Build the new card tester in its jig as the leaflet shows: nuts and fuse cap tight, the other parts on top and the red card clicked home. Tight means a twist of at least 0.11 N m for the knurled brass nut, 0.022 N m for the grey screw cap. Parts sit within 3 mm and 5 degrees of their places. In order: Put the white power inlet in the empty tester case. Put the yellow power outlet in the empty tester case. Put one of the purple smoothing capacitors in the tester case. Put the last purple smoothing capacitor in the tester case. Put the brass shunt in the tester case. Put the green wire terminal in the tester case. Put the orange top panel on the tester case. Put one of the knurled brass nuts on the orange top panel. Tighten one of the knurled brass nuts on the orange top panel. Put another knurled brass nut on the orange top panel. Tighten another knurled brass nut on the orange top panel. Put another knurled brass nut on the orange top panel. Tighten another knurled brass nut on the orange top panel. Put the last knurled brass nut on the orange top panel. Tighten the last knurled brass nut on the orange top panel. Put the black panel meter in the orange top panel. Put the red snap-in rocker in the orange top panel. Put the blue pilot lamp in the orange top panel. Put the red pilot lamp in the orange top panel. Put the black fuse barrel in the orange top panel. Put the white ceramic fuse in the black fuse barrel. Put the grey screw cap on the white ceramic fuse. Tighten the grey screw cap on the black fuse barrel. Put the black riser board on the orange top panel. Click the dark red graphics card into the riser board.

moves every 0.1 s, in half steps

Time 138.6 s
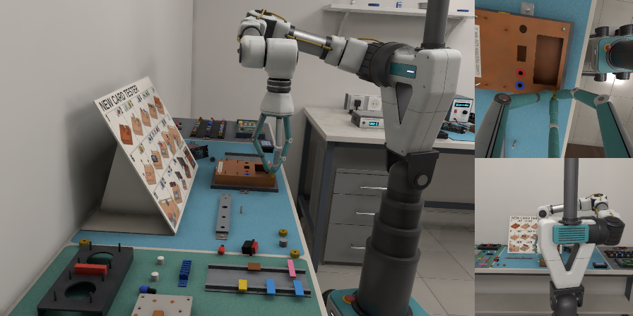C518 R527583494500600500596500472005t500491700i508505700m492504700e517494580

R503498499500360500500
R503498499500360500500
R501500498500360500500e497514505
R503498499499360502500
R503498499499360502500
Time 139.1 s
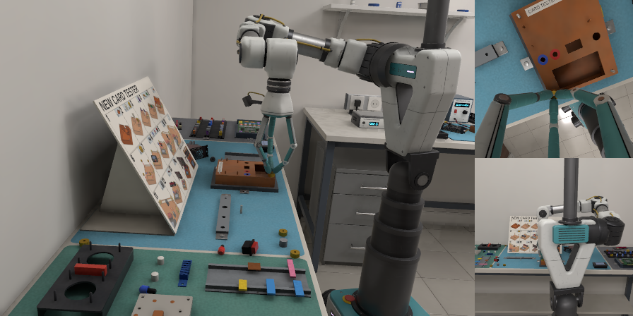C518 R527583494501600500580500560005t500491700i508505700m492504700e516498581

R504498497499362502500
R504498497500362500500
R503500499502360501500
R501498498502360501500e497516505
R501498498500360500500
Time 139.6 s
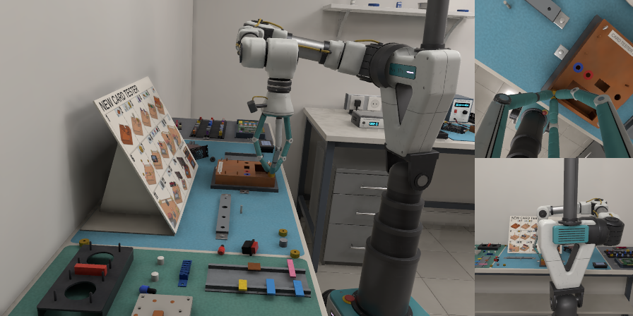C518 R527583494500600500490500599005t500491700i508505700m492504700e515502581

R503498499500362500500
R503500499500362500500e499512506
R504498497500360500500
R504498497500360500500
R504498497500360500500
